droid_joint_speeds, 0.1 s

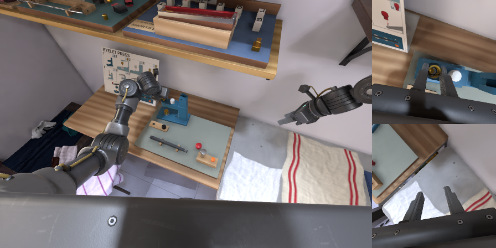R joints 65 68 -73 102 -64 -6 -102, 515 -426 1055, 28 24 -93, 65 -76 0, 44. L joints 37 3 -10 75 -50 -75 -135, 686 146 999, 49 -13 -86, -26 -97 0, 24. Torso joints 917. Base. Head 2 57. Camera 120 2 1600, 54 2 -84, 3 -100 0

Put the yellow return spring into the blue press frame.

[0.00, 0.00, 0.00, 0.01, 0.00, 0.00, 0.00, 0.60, -0.01, 0.04, -0.09, -0.04, 0.08, 0.08, 0.00, 1.00, 0.000, 0.000, 0.000, 0.00, 0.00, 0.00]
